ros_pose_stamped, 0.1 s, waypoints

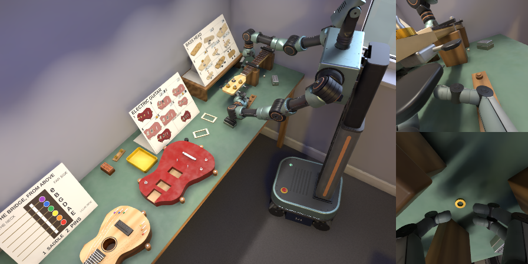R 591 -404 50, -9 16 -98, -77 -63 -3, 35, tips 0 -26 129, 12 26 131, -12 26 131. L 528 -117 53, -5 -98 -21, -92 13 -37, 55, tips 0 -28 107, 12 -99 132, -12 -100 131. Base. Camera 140 1462 1497, 29 -60 -74, -93 -37 -6
right_pose: {position: {x: 0.5913, y: -0.4035, z: 0.0502}, orientation: {x: -0.901, y: 0.424, z: 0.076, w: 0.051}}
right_gripper: {position: 0.0349}
right_thumb: {thumb_x: 0.0000, thumb_y: -0.0263, thumb_z: 0.1294}
right_index: {index_x: 0.0115, index_y: 0.0256, index_z: 0.1308}
right_middle: {middle_x: -0.0115, middle_y: 0.0256, middle_z: 0.1306}
left_pose: {position: {x: 0.5278, y: -0.1169, z: 0.0533}, orientation: {x: 0.418, y: -0.655, z: 0.512, w: 0.365}}
left_gripper: {position: 0.0547}
left_thumb: {thumb_x: 0.0000, thumb_y: -0.0279, thumb_z: 0.1074}
left_index: {index_x: 0.0115, index_y: -0.0994, index_z: 0.1320}
left_middle: {middle_x: -0.0115, middle_y: -0.1000, middle_z: 0.1313}
base: {forward: 0.0000, left: 0.0000, turn_left: 0.000}

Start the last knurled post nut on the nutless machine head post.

right_pose: {position: {x: 0.5899, y: -0.4012, z: 0.0390}, orientation: {x: -0.885, y: 0.457, z: 0.076, w: 0.046}}
right_gripper: {position: 0.0359}
right_index: {index_x: 0.0115, index_y: 0.0257, index_z: 0.1307}
right_middle: {middle_x: -0.0115, middle_y: 0.0254, middle_z: 0.1305}
left_pose: {position: {x: 0.5281, y: -0.1163, z: 0.0546}, orientation: {x: 0.412, y: -0.659, z: 0.516, w: 0.360}}
left_gripper: {position: 0.0562}
left_thumb: {thumb_x: 0.0000, thumb_y: -0.0280, thumb_z: 0.1073}
left_index: {index_x: 0.0115, index_y: -0.1053, index_z: 0.1261}
left_middle: {middle_x: -0.0115, middle_y: -0.1002, middle_z: 0.1311}
base: {forward: -0.0002, left: 0.0001, turn_left: 0.000}
